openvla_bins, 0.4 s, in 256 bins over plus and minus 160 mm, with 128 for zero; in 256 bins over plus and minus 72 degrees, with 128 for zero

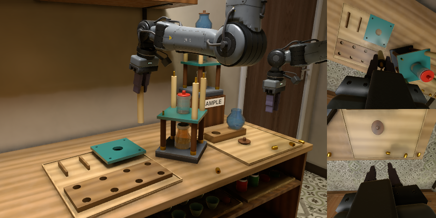R 453 -2 1101, 0 96 27, 74 -18 65, 36. L -85 -74 967, -19 88 43, 69 -19 70, 22. Base. Camera 1292, 1 -96 -27

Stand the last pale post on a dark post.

128 128 128 128 128 128 96 178 85 172 128 158 136 0 128 128 128
